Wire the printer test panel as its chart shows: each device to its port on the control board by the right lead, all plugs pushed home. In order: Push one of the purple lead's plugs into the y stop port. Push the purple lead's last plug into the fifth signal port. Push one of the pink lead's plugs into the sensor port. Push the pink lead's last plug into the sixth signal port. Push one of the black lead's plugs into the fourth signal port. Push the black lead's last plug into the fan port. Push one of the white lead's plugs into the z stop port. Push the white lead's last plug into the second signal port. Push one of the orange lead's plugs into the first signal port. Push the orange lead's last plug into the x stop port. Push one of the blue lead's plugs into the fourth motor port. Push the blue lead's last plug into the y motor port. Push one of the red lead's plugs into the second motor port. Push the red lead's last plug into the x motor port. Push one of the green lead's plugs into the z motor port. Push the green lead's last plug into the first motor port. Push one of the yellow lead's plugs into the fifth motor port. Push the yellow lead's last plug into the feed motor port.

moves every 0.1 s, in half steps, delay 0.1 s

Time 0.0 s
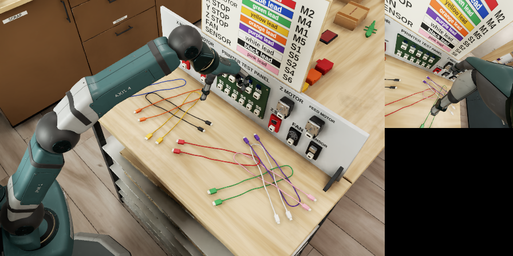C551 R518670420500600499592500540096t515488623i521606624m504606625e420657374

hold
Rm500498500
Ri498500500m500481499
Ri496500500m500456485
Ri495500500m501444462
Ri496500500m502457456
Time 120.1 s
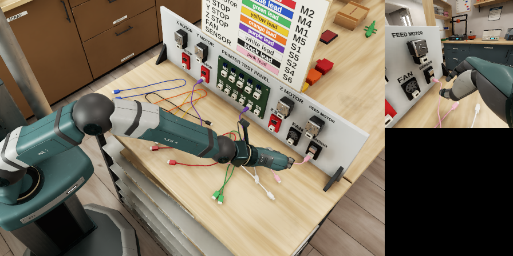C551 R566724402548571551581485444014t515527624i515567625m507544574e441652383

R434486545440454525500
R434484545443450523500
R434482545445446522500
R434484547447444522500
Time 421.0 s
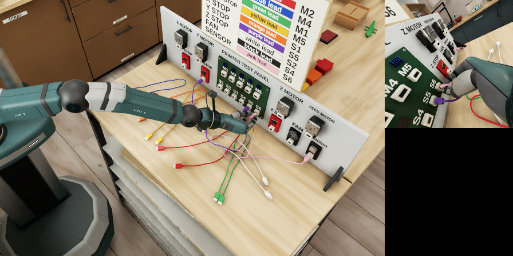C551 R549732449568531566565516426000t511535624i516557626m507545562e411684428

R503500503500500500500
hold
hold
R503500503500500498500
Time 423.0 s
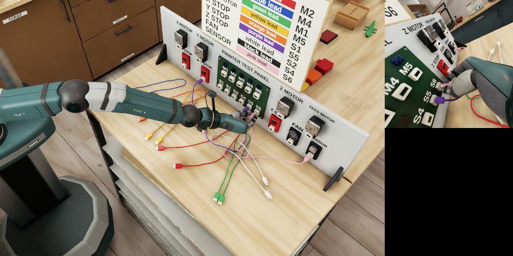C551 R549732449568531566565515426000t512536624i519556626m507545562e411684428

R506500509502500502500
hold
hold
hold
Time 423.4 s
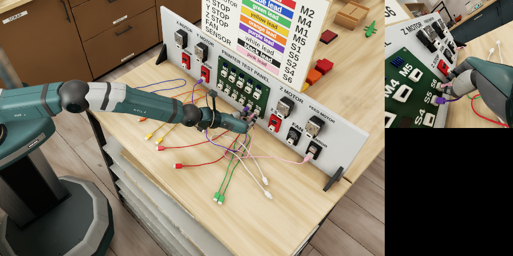C551 R549732449568530567565517426000t511536624i518556626m507545562e411685428

hold
R506502511502500502500t506524491i502476489
R507502513505500505500t507525490i503475488
R507502515505500505500i503474488
R506504517505500505500t508525490
R506506517505500503500
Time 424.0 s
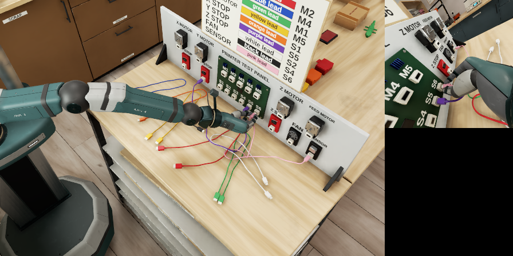C551 R550731449568530567564520426000t509537624i516556626m507545562e411685428

R506504517505500503500
R506504517
hold
hold
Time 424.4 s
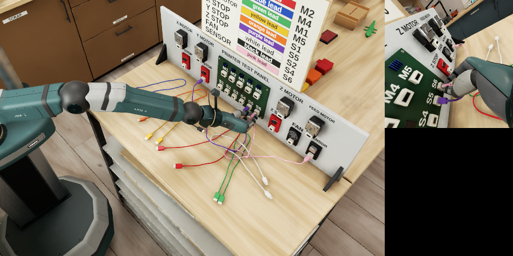C551 R550732450568530567563524426000t509538623i516557626m507545562e411686429

R506504519t509528488i506469484
R506504519502498502500t509529487i506468483
R509504521503500503500
R507504521t510529487i506467483
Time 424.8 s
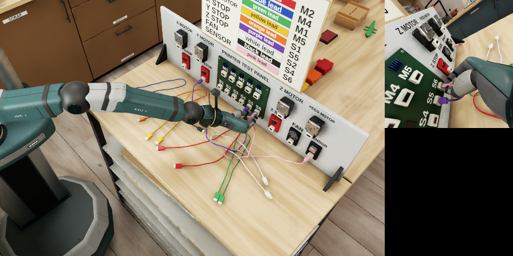C551 R550732450568530567562525426000t508538623i517557626m507545563e411686429

R507504523502498502500
hold
hold
hold
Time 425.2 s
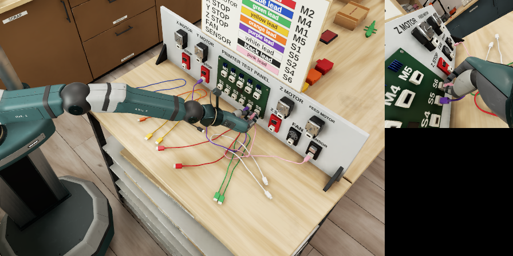C551 R550732451568530567562527426000t508539623i517557626m507545563e411688429

hold
R504504518t511527488i506468484
R503504514498498498500
R502504510t510526489i505469485
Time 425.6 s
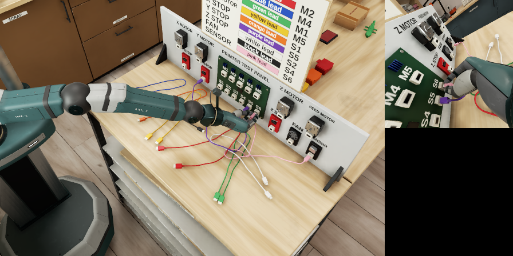C551 R550732451568530567562527426000t508539623i516557626m507545563e411688429

R503504505t510525489i505470485
R503502503498500498500t510525490
R501502504i505471486
hold
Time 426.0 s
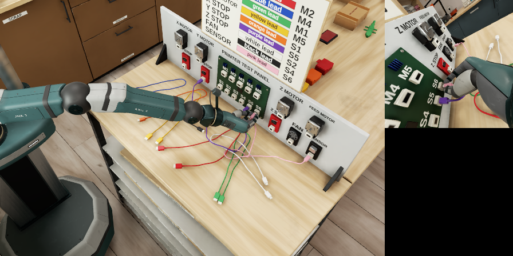C551 R550732450568530567562525426000t508538623i517557626m507545563e411687429

R503502503
hold
hold
hold
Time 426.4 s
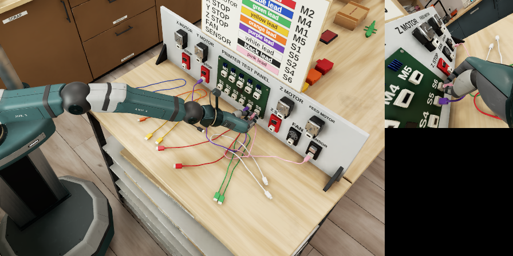C551 R550732450568530567562525426000t508537623i516556626m507545563e411687429

Rt510523491i505475488m500500501
R501500504t508512496i502487494m500498504
Rt508499500i500501498m500499506
Rt507494501i499506500m500499506
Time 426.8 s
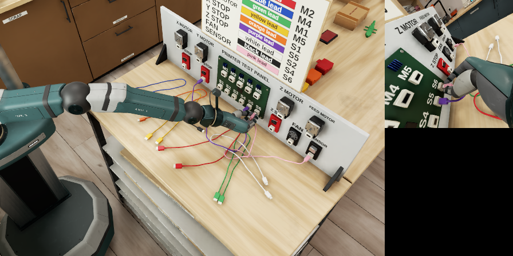C551 R550732450568530567562525426000t508537623i516556626m507545564e411687429

R500500502498500498500t508494501i499506500
R498502498497498497500t505495500i499506500m499500503
R498500498497498497500t502498500i500503500m499500503
R500500500497498497500t499500500i500501500
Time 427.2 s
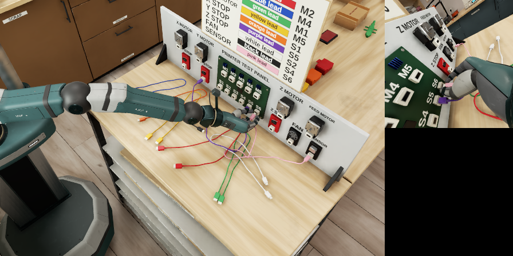C551 R550732450568530567563523426008t516531624i515563625m506544570e411687429

R500500500i500499500m500500502
Rm500500502
hold
Rm500500502
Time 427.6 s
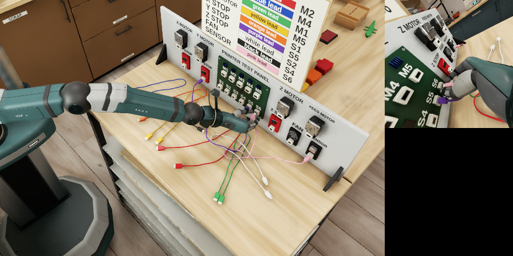C551 R550732450568530567564521426008t515531624i515563625m506544573e411687429

Rm500500501
hold
hold
hold
